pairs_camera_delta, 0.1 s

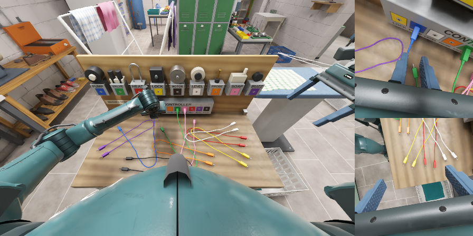R 401 -32 373, -43 61 67, 0 -74 67, 110. L -117 -26 627, -7 18 98, 99 -13 10, 23. Base. Head 0 49. Camera 575, 0 -66 -75

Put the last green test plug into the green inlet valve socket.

R: position x=+0 y=+0 z=+0 | L: position x=+16 y=+20 z=-8 rotation rx=+0.0 ry=-5.6 rz=-6.4 | base forward=+0 left=+0 turn_left=+0.0
